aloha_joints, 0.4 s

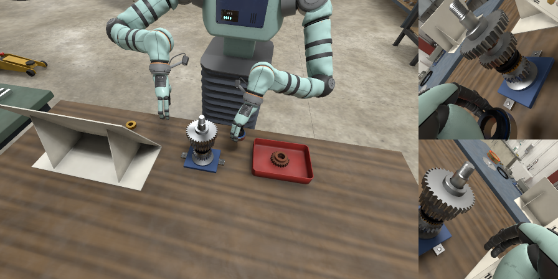R joints 47 53 -44 119 68 -92 77, 479 -157 171, 1 0 -100, 96 26 1, 59, tips 12 4 104, 18 75 106, 3 75 105. L joints 31 28 -38 115 49 -102 72, 448 87 96, 0 0 -100, -97 26 0, 46, tips 13 -10 105, 18 -69 106, 3 -69 105. Torso joints 297. Base. Camera 950 115 625, -63 -17 -76, -27 96 1
[0.541, 0.486, -0.671, 2.013, 0.852, -1.785, 1.258, 0.57, 0.013, -0.010, 0.105, 0.018, -0.069, 0.106, 0.003, -0.069, 0.105, 0.817, 0.923, -0.767, 2.074, 1.193, -1.602, 1.342, 0.73, 0.012, 0.004, 0.104, 0.018, 0.075, 0.106, 0.003, 0.075, 0.105, 0.297, 0.000, 0.000, 0.000]

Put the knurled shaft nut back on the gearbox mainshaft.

[0.727, 0.417, -0.556, 2.065, 1.167, -2.174, 1.448, 0.39, 0.015, -0.037, 0.099, 0.017, -0.050, 0.102, 0.004, -0.060, 0.103, 0.548, 1.145, -0.652, 2.118, 1.128, -1.309, 1.112, 0.73, 0.012, 0.003, 0.104, 0.018, 0.075, 0.106, 0.003, 0.074, 0.105, 0.297, 0.000, 0.000, 0.000]
